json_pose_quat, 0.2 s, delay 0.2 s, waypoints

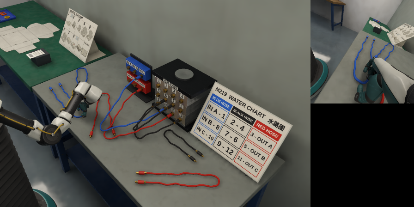R 453 -340 874, -19 14 -97, 58 81 0, 25, tips 17 19 106, 16 75 108, 6 43 74, -10 40 66, -21 39 60. Base. Camera -600 -1186 2010, 72 27 -64, 35 -94 1
{"arm": {"position": [0.453, -0.340, 0.874], "rotation": [0.115, -0.303, -0.945, -0.038], "gripper": 0.025, "thumb": [0.017, 0.019, 0.106], "index": [0.016, 0.075, 0.108], "middle": [0.006, 0.043, 0.074], "ring": [-0.010, 0.040, 0.066], "little": [-0.021, 0.039, 0.060]}, "base": [0.000, 0.000, 0.000]}

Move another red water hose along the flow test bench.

{"arm": {"position": [0.453, -0.341, 0.906], "gripper": 0.024, "thumb": [0.016, 0.019, 0.106], "index": [0.016, 0.074, 0.107], "middle": [0.007, 0.044, 0.074], "ring": [-0.010, 0.040, 0.065]}}
